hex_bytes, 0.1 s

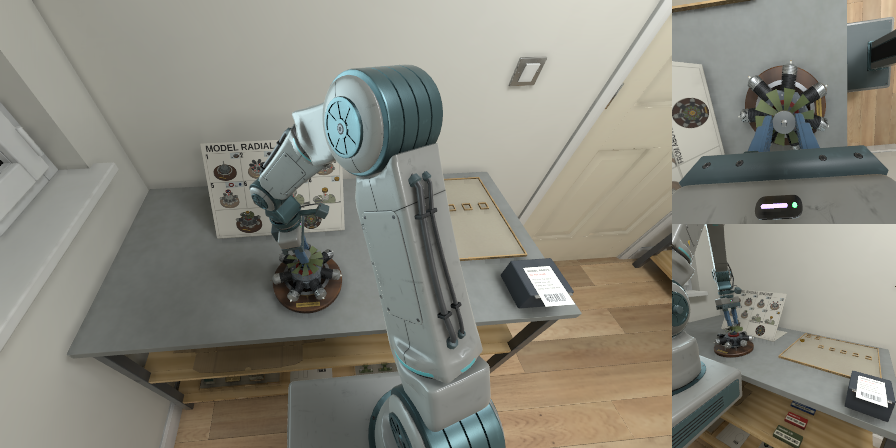R -83 624 464, 21 98 1, 5 0 -100, 32. Base. Head -5 48. Camera 766, 0 74 67, 100 0 0

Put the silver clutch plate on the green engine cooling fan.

800800800800800800C7A800800800800800
